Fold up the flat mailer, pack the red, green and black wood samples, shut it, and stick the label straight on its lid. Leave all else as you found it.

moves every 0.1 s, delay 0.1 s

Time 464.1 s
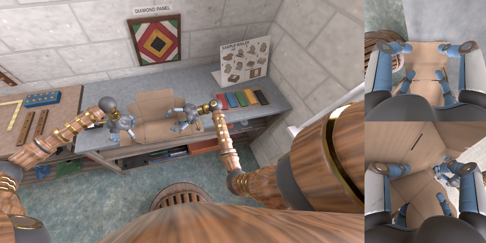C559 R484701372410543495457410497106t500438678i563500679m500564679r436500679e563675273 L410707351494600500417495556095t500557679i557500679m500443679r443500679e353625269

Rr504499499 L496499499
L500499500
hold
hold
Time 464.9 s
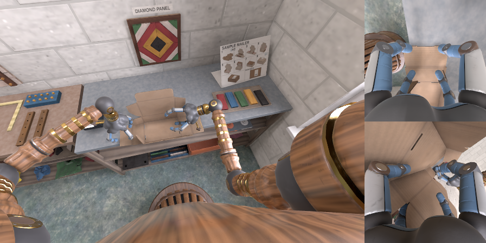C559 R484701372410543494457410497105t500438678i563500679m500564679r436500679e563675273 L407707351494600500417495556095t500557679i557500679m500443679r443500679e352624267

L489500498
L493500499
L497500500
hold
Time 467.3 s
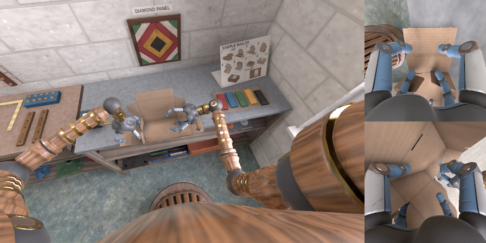C559 R484701372410543495457410497105t500439678i563500679m500564679r436500679e563675273 L418707350498600500418499557095t500557679i557500679m500443679r443500679e356628270

hold
Rr504498499 Lr501500500
hold
hold
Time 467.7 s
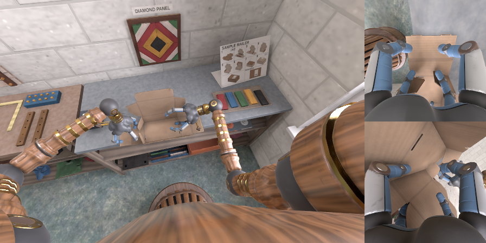C559 R484701372410543494457410497105t500439678i563500679m500564679r436500679e563675273 L415707348498600500418498557095t500557679i557500679m500443679r442500679e354627267

Rt500474499
L501499499t500503500i503500500m500497500r497500500
L500498493500497501500t500509500i509500500m500491500r491500500
R501511501499498506500 L499498485500495501500t500514500i514500500m500486500r486500500
R501511502t500474500 L498499479501494501500t500516500i517500500m500483500r483500500
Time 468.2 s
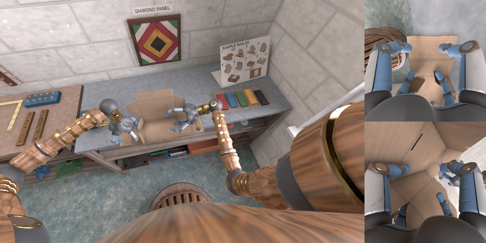C559 R484701372410543495457410497105t500438678i563500679m500564679r436500679e563675273 L415707347497600500417498555101t500561679i560500679m500440679r440500679e353627266

R501512501499498506500 L499499476501495501500t500517500i517500500m500482500r482500500
L500501473502496501500t500517500i518500500m500482500r482500500
L501502472502497502500t500517500i518500500m500482500r482500500
L502503472503499502500t500516500i518500500m500482500r483500500
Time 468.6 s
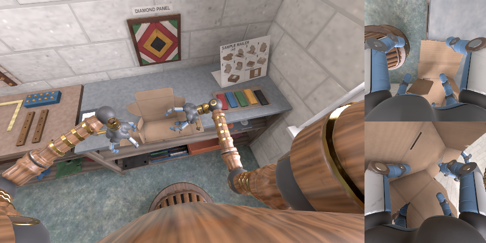C559 R484701372410543493457410499106t500438678i563500679m500564679r436500679e565674275 L414707336496600502413495548145t500583679i582500679m500418679r418500679e351628256

L502503473503500501500t500514501i517500500m500482500r483500500
L502503472503500501500t500515500i517500499m500483499r483500499
L502503472503501501500t500516497i517500496m500483496r483500496
Rr504499500 L502503472503501501500t500518492i517500492m500484492r483500492
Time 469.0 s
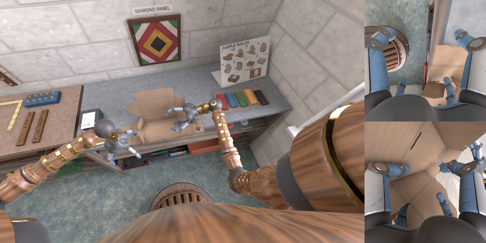C559 R484701373410543494457410499106t500438678i563500679m500564679r436500679e565674275 L414708324493599508412491547190t500604679i605500679m500394679r395500679e348628244

Rt500475501 L503504472503500501500t500517489i517500489m500483489r483500489
L503505474503499501500t500518487i518500488m500482488r481500488
L502507476503499501500t500514488i518500489m500482489r482500489
L501511479502498500500t500510491i512500493m500488493
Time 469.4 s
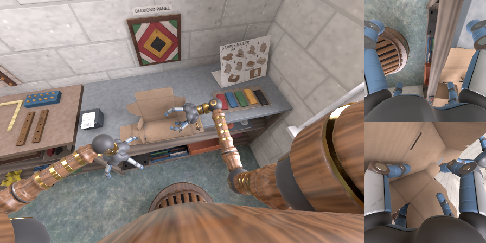C559 R484701373410543494457410499106t500438678i563500679m500564679r436500679e565674275 L415710312492599513412487546196t500626668i626500668m500374668r374500668e346627233

L502516482501497500500i506500497
L502520485501496500500e506508481
L501523488501495499500e508509482
L501525489500494499500e508509484
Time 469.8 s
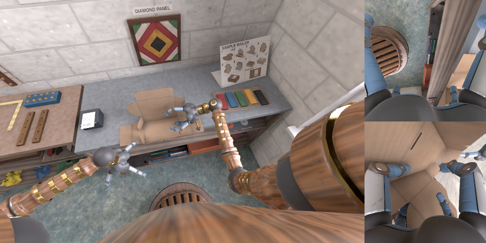C559 R484701373410543494457410499106t500438678i563500679m500564679r436500679e565674275 L415715305491598516411485543196t500636659i637500662m500363662r362500662e347628224

Rr504498500 L501525491500494499500e508509487
L501524493500495499500e508508489
L500521495500495499500e507507491
L499515499
